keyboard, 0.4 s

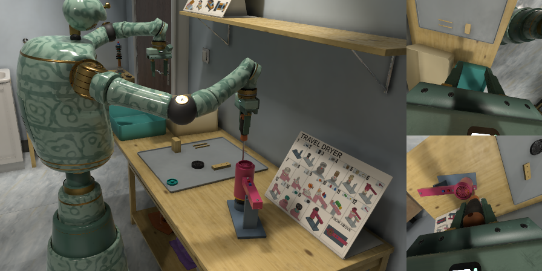R 162 476 1244, 0 100 0, -25 0 97, 33. L -198 402 1759, 0 100 -1, -89 0 -46, 50. Base. Camera 792, 1 38 93, 100 -3 0

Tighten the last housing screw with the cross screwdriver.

R> f8 s2 q25 x10
